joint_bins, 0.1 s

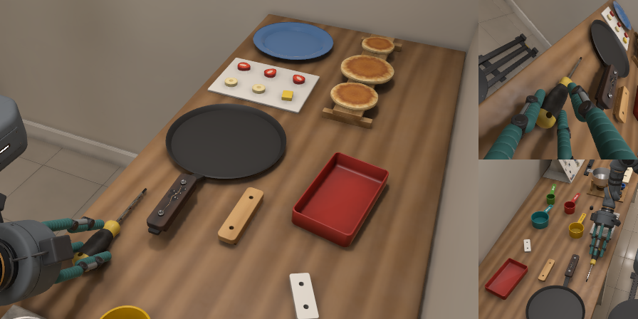R joints 89 -89 46 130 71 59 -102, 341 71 30, -1 77 -64, -2 64 77, 44. Torso joints 779. Camera 758 -301 647, -30 70 -65, 91 40 1

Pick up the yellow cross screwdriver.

128 128 128 128 128 128 128 60 128
